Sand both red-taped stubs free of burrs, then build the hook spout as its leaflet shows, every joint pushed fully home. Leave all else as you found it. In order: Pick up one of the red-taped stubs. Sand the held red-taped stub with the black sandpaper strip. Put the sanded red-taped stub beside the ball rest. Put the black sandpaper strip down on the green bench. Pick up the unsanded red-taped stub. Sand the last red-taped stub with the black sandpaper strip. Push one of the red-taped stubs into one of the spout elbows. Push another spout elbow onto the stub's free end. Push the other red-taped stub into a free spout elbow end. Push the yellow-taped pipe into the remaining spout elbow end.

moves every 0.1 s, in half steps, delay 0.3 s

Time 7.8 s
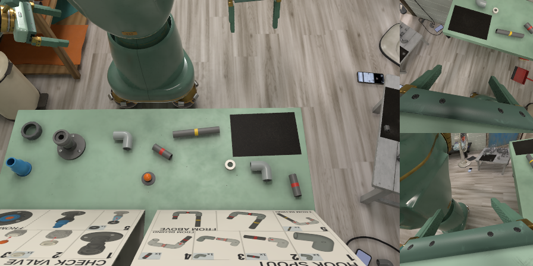C566 R392675416577557528533503405110e308699423 L531676409505588453400503495110e550649500

hold
B501502500
B504506500
R502500500 L502500500 B507511500
B510517500
B514523501
B517528501
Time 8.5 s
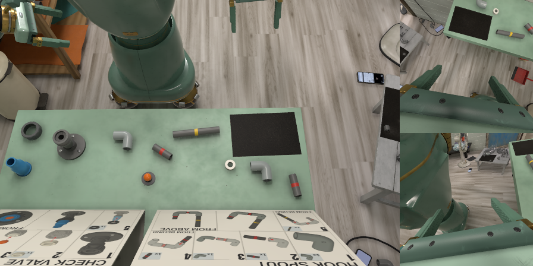C566 R394675414577557528533503405110e311699421 L534676407505588453400503495110e553649499

B520532500
B522536500
B523538501
B525541501
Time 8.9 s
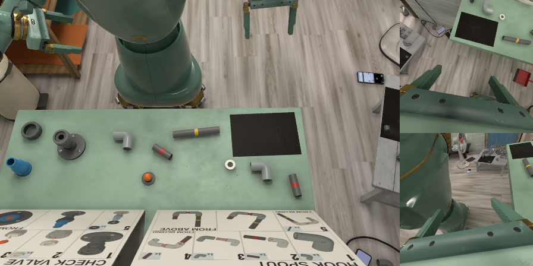C566 R405675407577557528533503406110e322699414 L545676400505588453400503495110e564649492

B525541501
B526542501
B525541501
B524540500
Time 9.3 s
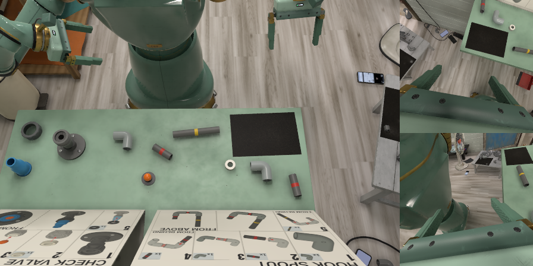C566 R422675396577557528533503406110e339699403 L562676389505588453400503495110e580649481

B523538500
B521534501
R498498502 B518530501
B515525500
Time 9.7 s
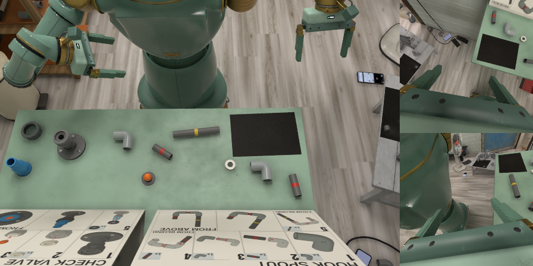C566 R439675385577557529533503406110e355699392 L579676379505588453400503495110e597649471

B512520500
B509514500
B505508500
hold
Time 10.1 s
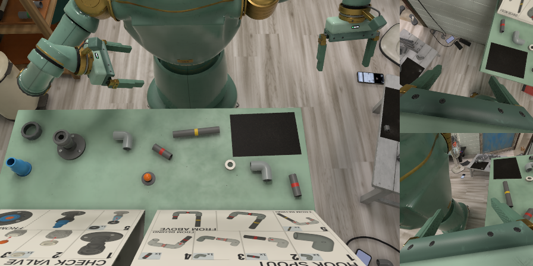C566 R450675378577557529533503406110e366699385 L589676372505588453400503495110e608649464

hold
hold
hold
L488506477500500500480
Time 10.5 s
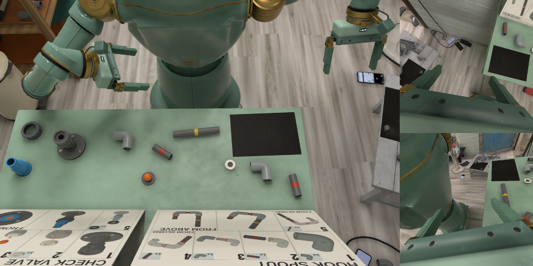C566 R451675377577557529533503406110e368699383 L591676371505588453400503495110e610649463

L472514452502498500460
L457520425504498501471
L451520414504498501490e538518359
L453518422e532544361
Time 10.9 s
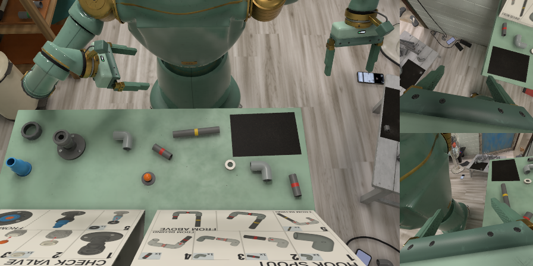C566 R451675377577557529533503406110e368699384 L589677366505588454400503494070e612648456

L465514439502498502496e521568378
L477508459e508536426
L483508470500498500488e493474470
L473508460500498500500e480408486
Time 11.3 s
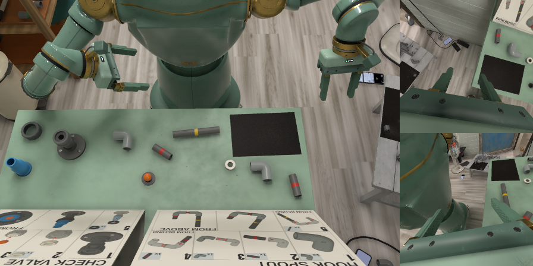C566 R451675377577557529533503406110e368699384 L579681350505590457400502493056e618656428

L462512442502498500500e465382467
L454520428502500502500e456396443
L447530413502500502500e449422413
L443538404502500502500e440442393
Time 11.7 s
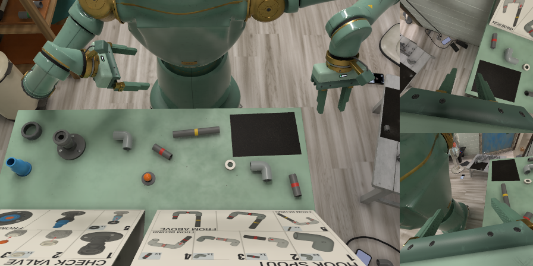C566 R451675377577557529533503406110e368699384 L575684341506591458400502490044e614641422

L437546399504498503500e432456386
L442550408501498504500
L451554424499500504500
L466550443500500502500
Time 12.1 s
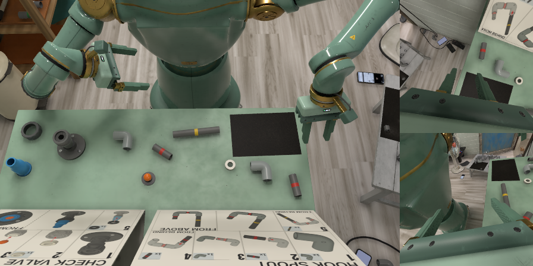C566 R451675377577557529533503406110e368699383 L563692322506592462401501489044e601627400

L477542461
L484530477
L492516488
L497506495
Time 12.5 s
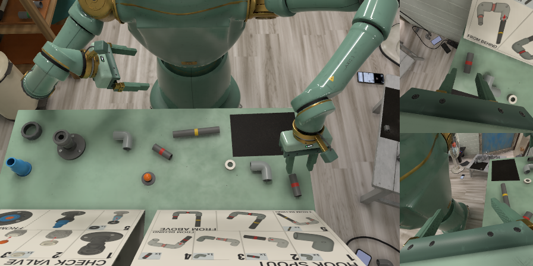C566 R451675377577557529533503406110e368699383 L556703309505593464401500487044e592628385

hold
L500498502500500500500
hold
hold
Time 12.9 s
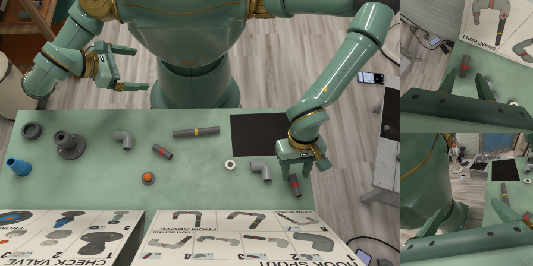C566 R451675377577557529533503406110e368699384 L554706307505593463401500488044e590629383

hold
hold
L502498502
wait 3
L504514499
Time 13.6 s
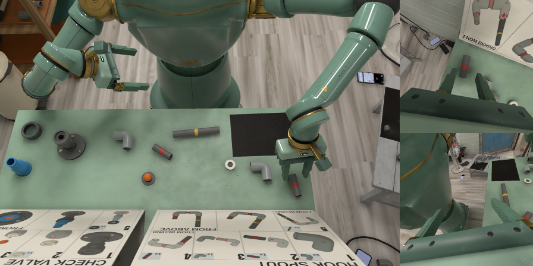C566 R451675377577557529533503406110e368699384 L555706307505593463401500488044e591629383

L509530498
L509540498
L504536499
L500526500
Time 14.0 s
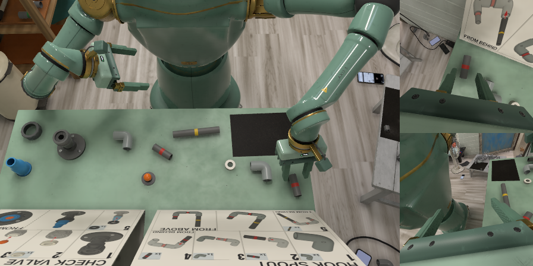C566 R451675377577557529533503406110e368699384 L556709307505593463401500488044e591630382

L500514502500498500460
L500504502500498500460
L500500502500500500471
L500498500
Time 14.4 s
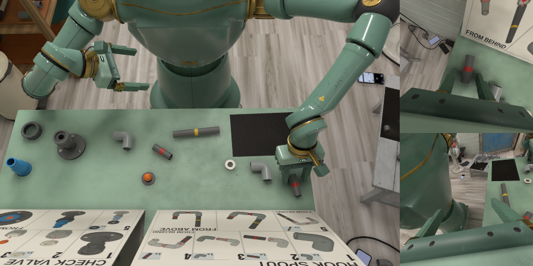C566 R451675377577557529533503406110e368699384 L556715307505593463401500487029e591632380

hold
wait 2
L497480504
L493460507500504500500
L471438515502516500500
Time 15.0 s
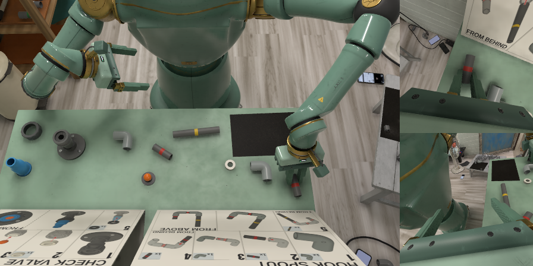C566 R451675377577557529533503406110e368699384 L556715306505593463401500487019e591632380

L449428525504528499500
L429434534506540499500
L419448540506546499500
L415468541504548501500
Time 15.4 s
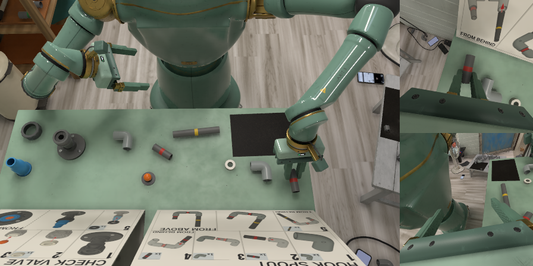C566 R451675377577557529533503406110e368699384 L550704309501593464400501498020e590628383

L413480543504550501500
L410492544504552503500
L410502544502552502500
L410516544499552504500e496532469
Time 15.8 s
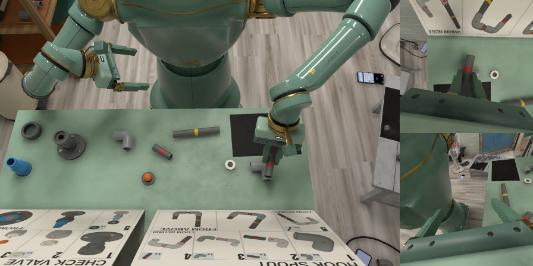C566 R451675377577557529533503406110e368699384 L533696317490594468405501532019e588625384

L413528543497550506500e495542462
L417544542497546506500e487542459
L424558539497542506500e484552454
L446562529497530504500e487554459
